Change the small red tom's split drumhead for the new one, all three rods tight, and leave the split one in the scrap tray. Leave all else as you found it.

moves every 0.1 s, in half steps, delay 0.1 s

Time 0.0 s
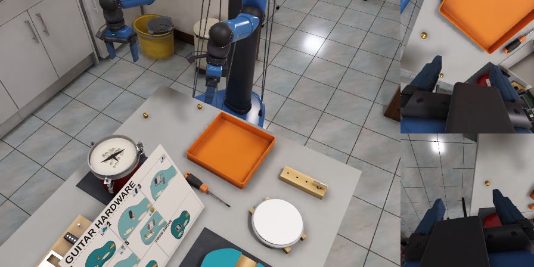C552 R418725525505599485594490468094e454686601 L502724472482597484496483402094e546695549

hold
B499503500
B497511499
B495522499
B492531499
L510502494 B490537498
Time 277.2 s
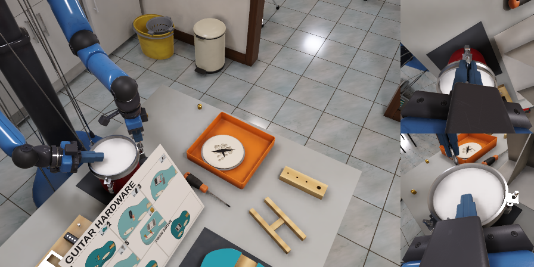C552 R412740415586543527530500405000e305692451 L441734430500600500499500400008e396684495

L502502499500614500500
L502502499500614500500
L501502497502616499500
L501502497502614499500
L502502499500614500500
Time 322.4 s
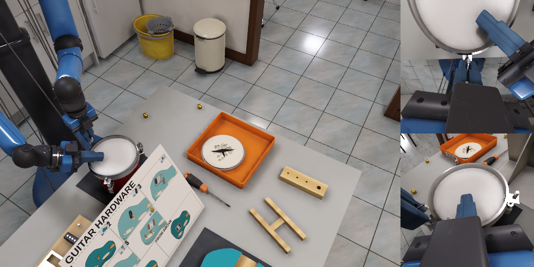C552 R412740416586544527530500405000e305692451 L398735432500600500416500445008e376694506

L501502497500600500500
L501502497500562500500
hold
hold
L501502497500502500500
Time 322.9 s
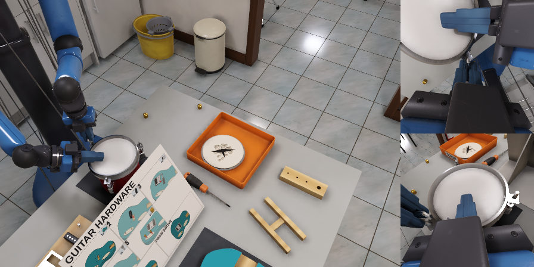C552 R412740416586544527530500405000e305692451 L398735432500600500400500490008e376694506

hold
L501502497500504500500
L501502497500516500500
L501502497500528500500
L501502497500522500500
hold
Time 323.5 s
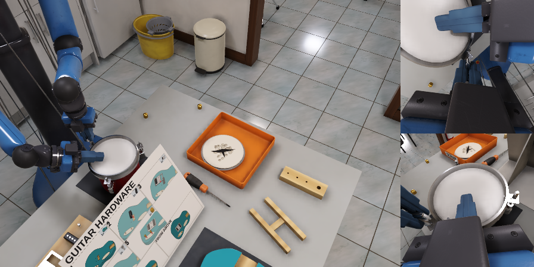C552 R412740416586544527530500405000e305692451 L398735432501600500400501503008e375694506

hold
L501502497501514502500
L501502497501524502500
L501502497500518500500
hold
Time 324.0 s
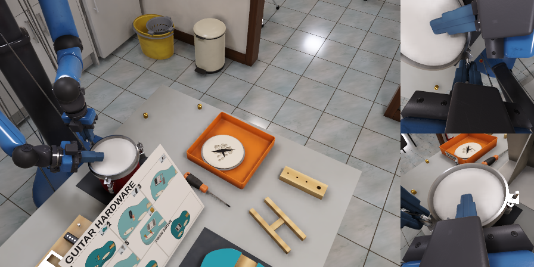C552 R412740416586544527530500405000e305692451 L398735432500600501401500514008e376694506

hold
L501500497501514502500
L501500497501524502500
L501502497500518500500
hold
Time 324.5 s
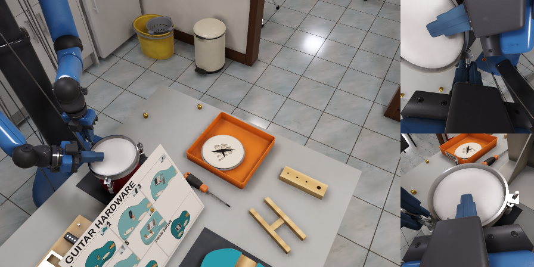C552 R412740416586544527530500405000e305692451 L398735432500600501402500522009e376694505

hold
L501500497500482500500
L501498497500462500500
L501486497500470500500
R497508502 L504474500498486501500
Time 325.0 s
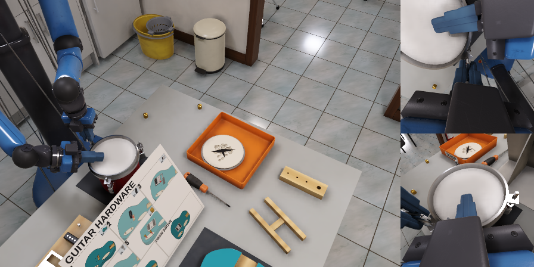C552 R412740416586544527530500405000e305692451 L398733431500600500400500503008e376693505

R497480502 L524478514486484496500
R498446501 L549488534473470492500
R501416502 L574490562465452490500
R500416504 L589488585462438489500
R500446504 L596484593462430489500
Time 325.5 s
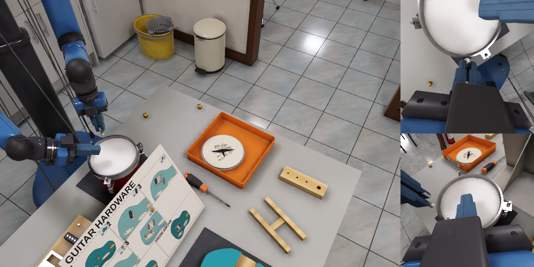C552 R411724416585545527530500405000e302693453 L416729446513596475408503462008e373699524

L600480591466426492500
L606484585472424495500
L611490582477424499500
L615498577481426504500
L618504576486428508500
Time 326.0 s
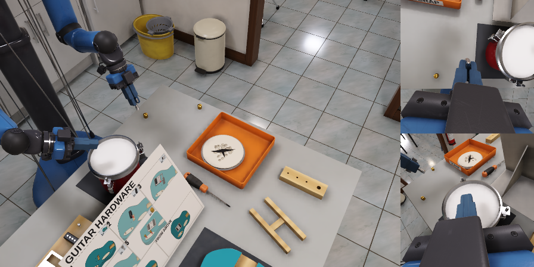C552 R411723416585545527530500405000e302693453 L446726469534589470454488412008e367700536

L620512575490432510500
L619518573492436514500
L616518572495440516500
L616516572499442519500
L613514574500444521500
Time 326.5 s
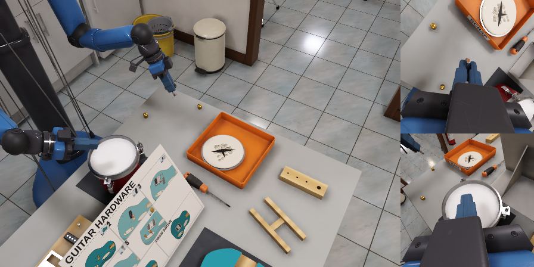C552 R411723416585545527530500405000e302693453 L478730489534593485512480403008e384698529

L611508578501448522500
L606498582501450527500
L600488588502450529500
L592474593502452529500
L580464593502456529500
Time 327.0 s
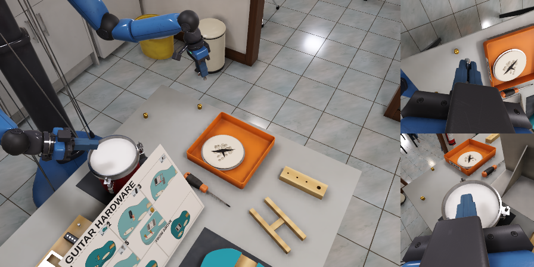C552 R411723416585545527530500405000e302693453 L503728510515599497555489418008e416684527

L559458579503464526500
L538462559505474520500
L519476533502486512500
hold
hold
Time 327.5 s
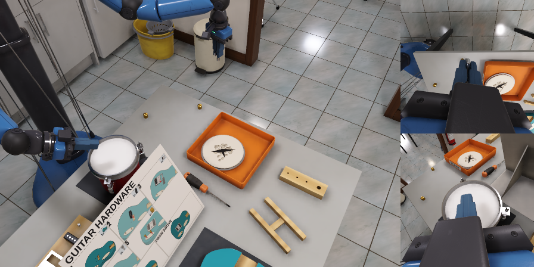C552 R412723416585545527530500405000e302693453 L512721524499600500572501431008e433670531

L499498498
hold
hold
L499500503
hold
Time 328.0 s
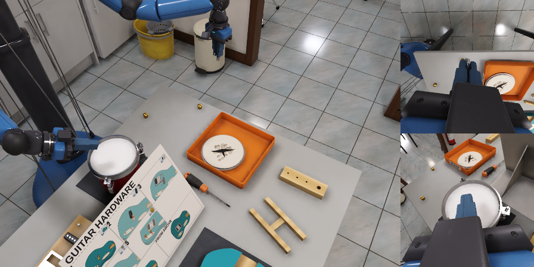C552 R411723416585545527530500405000e302693453 L512721524500600500572500431008e433670531

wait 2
B500501500
B498502498
B496505496
B495508494
L500498504500498500500 B493511492
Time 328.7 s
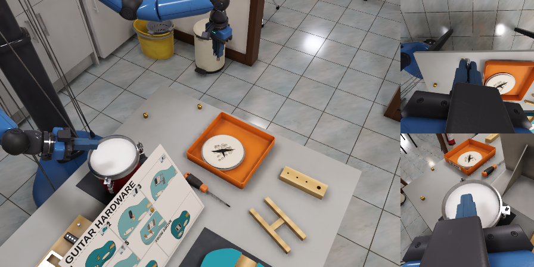C552 R411723417585545526529500404000e302693456 L513721523500600500571500430008e434670532

L502500503 B491513490
B489515488
B488518487
B487521485
B485523482
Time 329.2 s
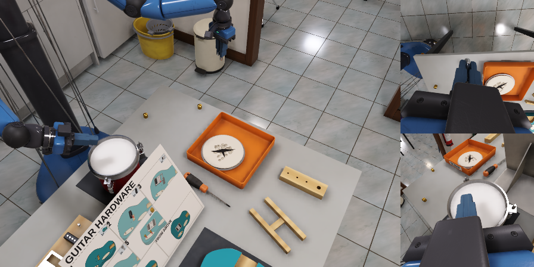C552 R410723422587545522525500403000e303693466 L517721524500600500569500427008e439670536

B483524480
B482527479
B481529478
B480531477
B479533475
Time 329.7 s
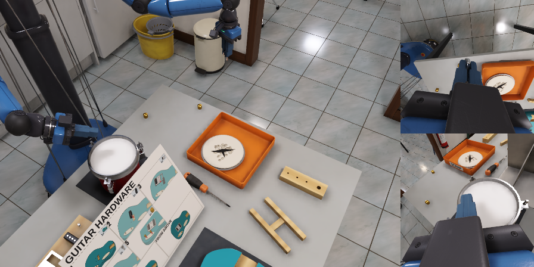C552 R409723430588545516518500402000e306693484 L522721524500600500563500422008e446670542

B478535474
B476536473
B476537472
B475539470
B475540470
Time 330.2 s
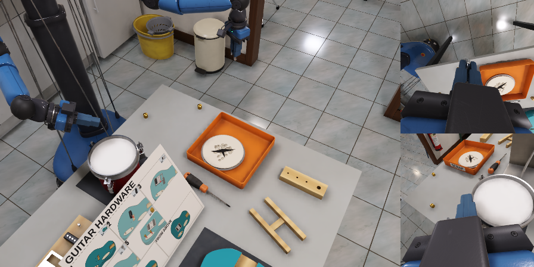C552 R408723442589545507507500400000e311693506 L531721523500600500555500416008e457670550

B474540469
B474541469
B473541469
B473542469
B473542468
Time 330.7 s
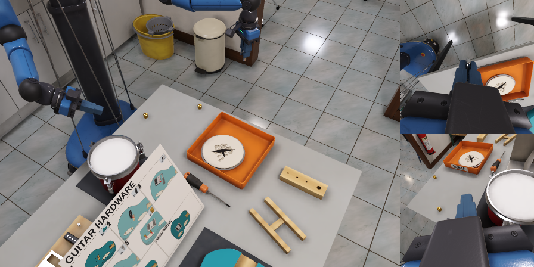C552 R409723457589545495494500400000e321693531 L542721521500600500543500410008e471670556

B473542468
B473541468
B474541469
B474541469
B474541470
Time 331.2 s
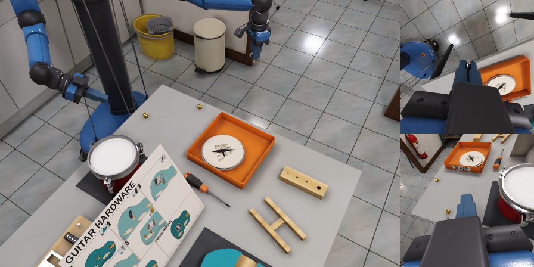C552 R411723469588545485483500401000e333693554 L550721519500600500533500406008e485670561

L500500500 B475539470
B476537471
B476536472
B477536474
B478534474
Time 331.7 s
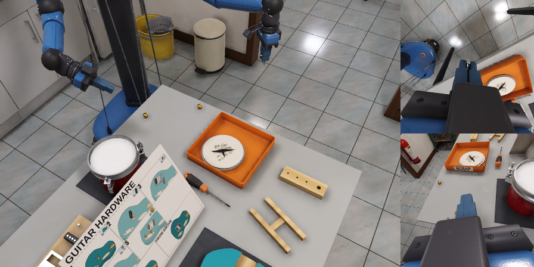C552 R415723481586545475472500404000e346693574 L558721515500600500522500403008e498670565

B479532475
B480530477
B481529479
B482526480
B484524482
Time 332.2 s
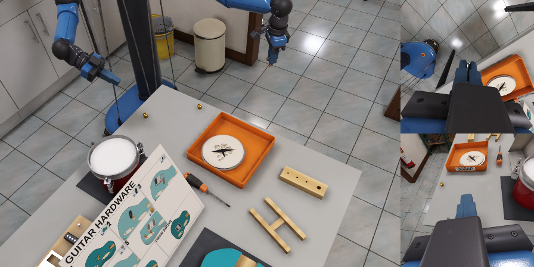C552 R419723490583545468464500407000e358693589 L565721511500600500514500401008e509670566

B486522483
B488519485
B489517487
R497500499 B490515489
B492512491
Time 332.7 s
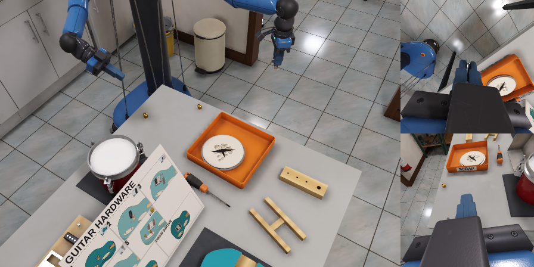C552 R422723496581545463458500409000e367693597 L569721508500600500507500400008e515670567

B494509493
B495506495
B497504497
hold
B500503498
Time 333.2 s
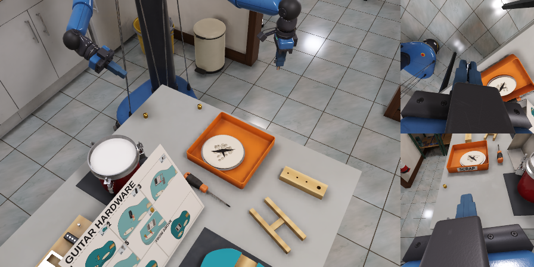C552 R423723498581545461457500410000e369693600 L570721507500600500506500400008e518670567

B499506496
B499511493
B499515490
B498520488
B498524486
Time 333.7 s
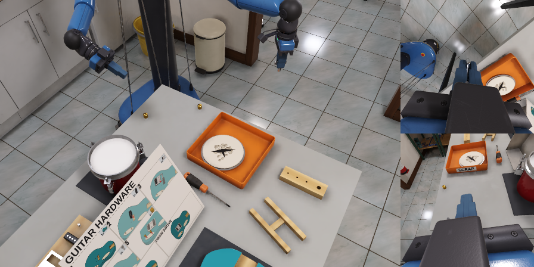C552 R424723498580545459454500411000e375693601 L571721503500600500503500400008e522670563

B498527483
B498530480
B497534478
B497537476
B497540475
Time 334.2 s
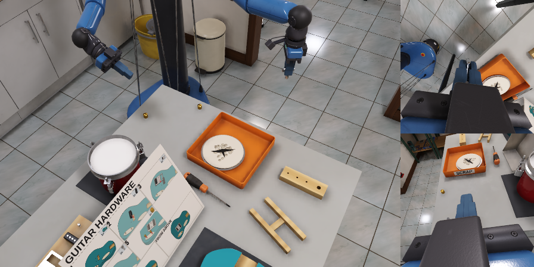C552 R430723496576545454448500415000e389693604 L577721491500600500496500400008e533670554

B497543473
B496546471
B496548470
B497550469
B497551468
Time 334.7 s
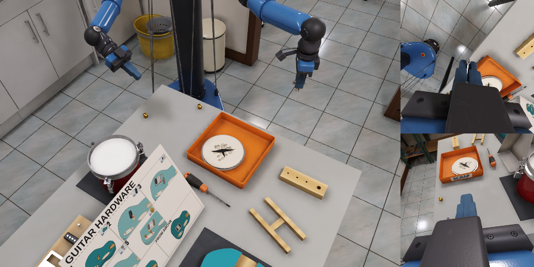C552 R440723493570545445438500422000e410693605 L586721470500600500484500401008e547670540

B496552467
B496553466
B497553466
B496553466
B496553467
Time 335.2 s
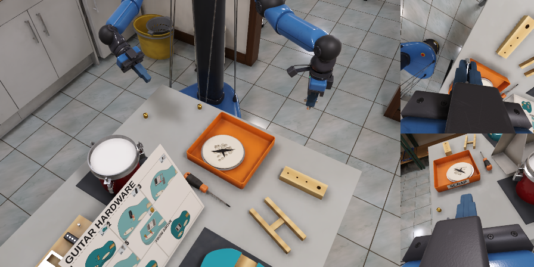C552 R448723490563545437429500429000e434693603 L590721450500600500472500404008e562670521

B496552467
B497551467
B497550468
B497549470
B496546471
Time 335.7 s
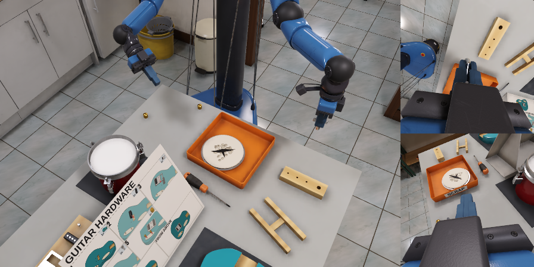C552 R457723484554545429420500440000e456693599 L593721425500600500460500409008e573670502

B496544472
B497541474
B497538476
B497535478
B497532479
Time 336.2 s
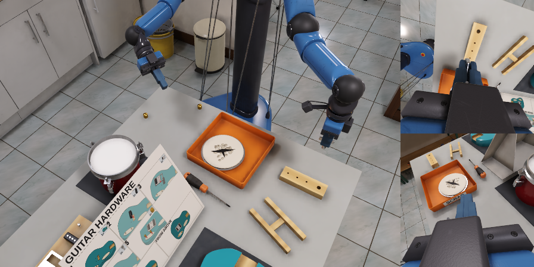C552 R464723479547545424415500448000e474693594 L593721407500600500451500413008e581670486

B498528482
B498524485
B498521487
B498517489
B499512492
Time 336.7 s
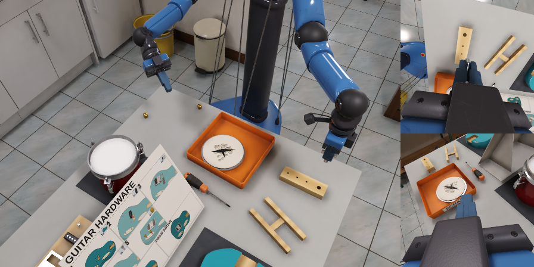C552 R467723476543545422412500452000e484693590 L592721397500600501446501416008e584670476

B500507495
B500503498
hold
hold
hold
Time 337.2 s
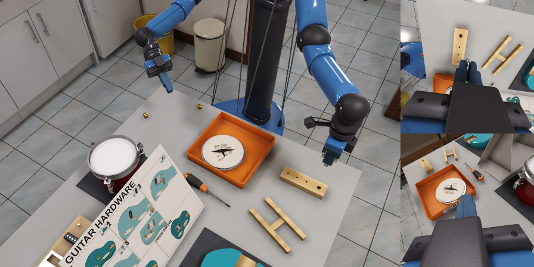C552 R467723475542545421412500453000e485693589 L591721395500600500445500416008e584670474

hold
hold
hold
hold
hold
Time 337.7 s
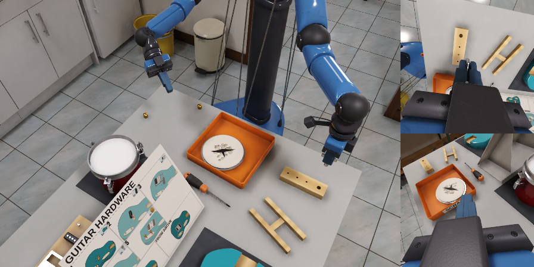C552 R467723475542545421412500453000e485693589 L591721395500600500445500416008e584670474

hold
R501506502e500506500 L501504502e500506500
R500518500e500520500 L500518500e500520500
R500534500e500536500 L500534500e500536500
R500546500e500542500 L500546500e500542500
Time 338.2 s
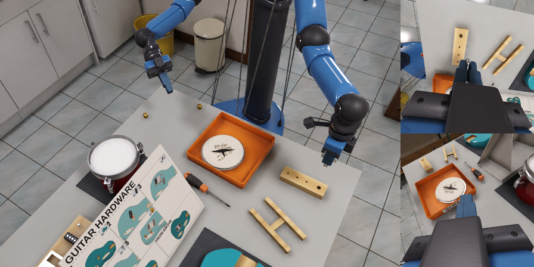C552 R467726475542545421412500453000e485697589 L591724395500600500445500416008e584674474

R500552500e500542500 L500552500e500542500
R500548500e500540500 L500548500e500542500
R500540500e500540500 L500540500e500540500
R500538500e500540500 L501538502e500540500
R501538502e500540500 L501538502e500540500
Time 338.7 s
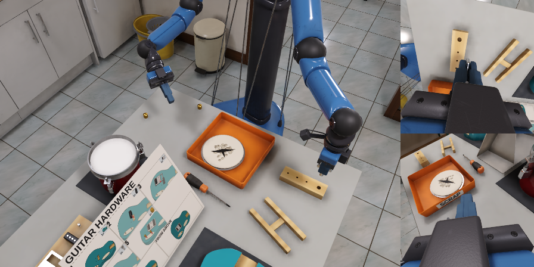C552 R467739475542545421412500453000e485709589 L591737395500600500445500416008e584686474

R501536502e500540500 L500536500e500540500
R500538500e500540500 L500538500e500540500
R500534500e500540500 L500532500e500540500
R500520500e500534500 L500520500e500532500
hold
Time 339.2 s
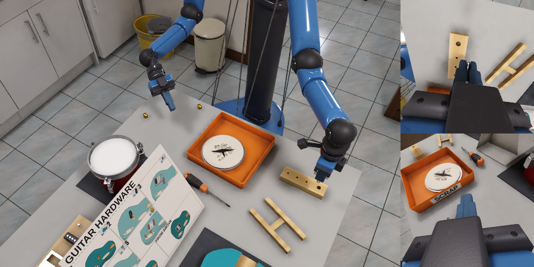C552 R467749475542545421412500453000e485719589 L591747395500600500445500416008e584696474

hold
hold
hold
hold
L518520515500498500500
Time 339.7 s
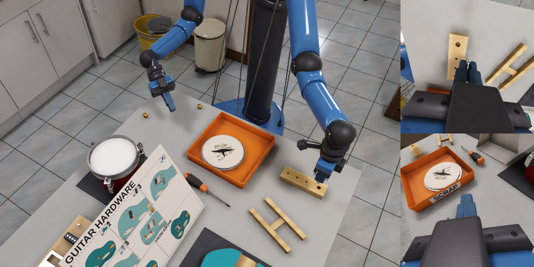C552 R467749475542545421412500453000e485720589 L591747395500600500445500416008e584696474

L532542528
L528556525
L518556515
L508538507500498500500
hold
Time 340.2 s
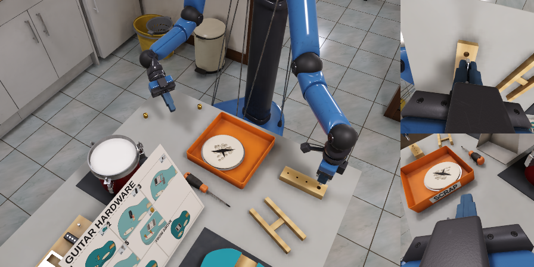C552 R467749475542545421412500453000e485720589 L597760400500600501446500416008e587701479

R498500501 L498500501
hold
L498502501
L500514500
L500528500498502501500
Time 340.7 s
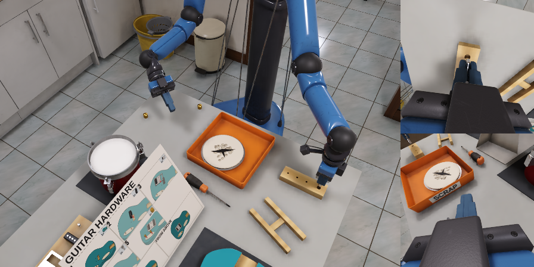C552 R467749475542545421412500453000e485720589 L597761400500600500447500415008e587701479

L500528500
L500520500
L500508500
hold
hold
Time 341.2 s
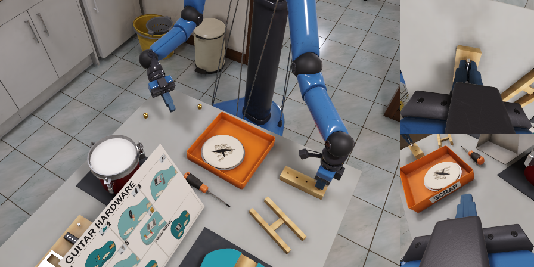C552 R467750475542545421412500453000e485720589 L597766400500600500446500416008e587701479

hold
R506470519500500500540 L500514500
R512442537500500500540 L500526500500500500526
R513430543500500500540 L501518502
R512436541500500500540
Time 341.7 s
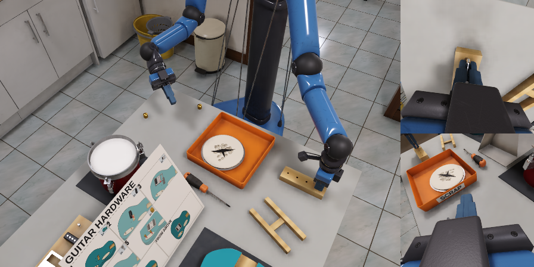C552 R469740482541545421411500454001e488722595 L597769400500600500446500416008e587701479

R508460526500500500540
R504486507500500500540 L500502500
R502498499500498500530
hold
hold
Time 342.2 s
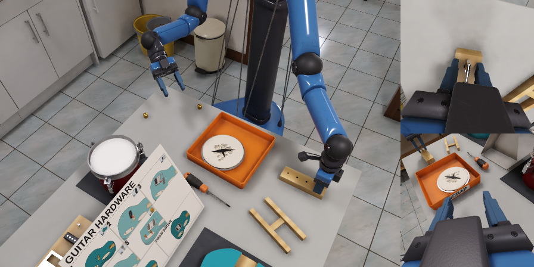C552 R470734485542545421412500453060e489722597 L597770400500600500446500416034e587701479

L501492502
L501464502
L500436504500500500526
L496428518
L496430537
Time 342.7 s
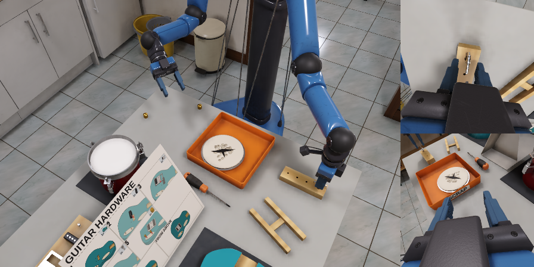C552 R470734485542545421412500453060e489722597 L597757403500600499446499416034e587703481

L494432547
L495436544
L497462527
R500500500 L499488510
L500500500
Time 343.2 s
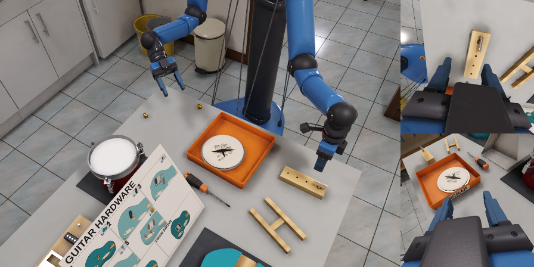C552 R470734485542545421412500453060e489722597 L596746410500600499446499416060e586708487

hold
hold
hold
hold
hold
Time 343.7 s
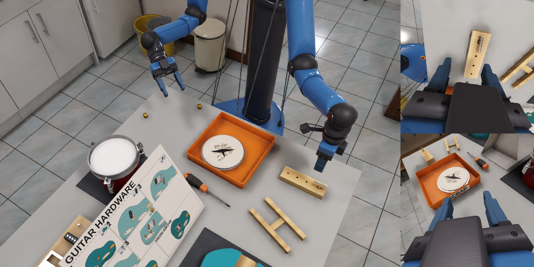C552 R470734485542545421412500453060e489722597 L596746410500600500446500416060e586708487

L500498500
hold
L500498500
hold
hold
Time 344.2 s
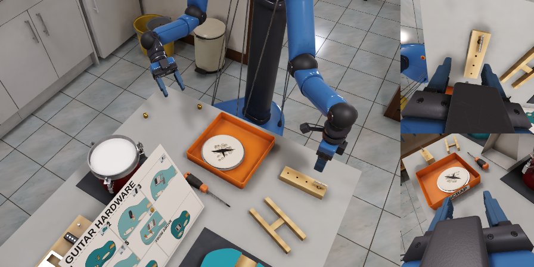C552 R470735485542545421412500453060e489722597 L596746410500600500446500416060e586708487

hold
hold
hold
hold
hold
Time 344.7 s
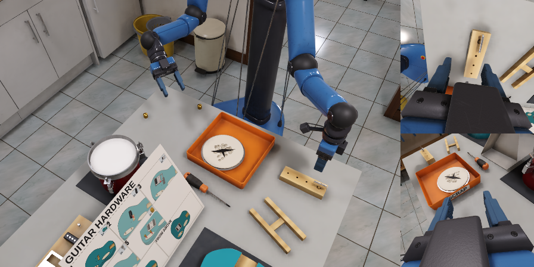C552 R470734485542545421412500453060e489722597 L596746410500600500446500416060e586708487

done
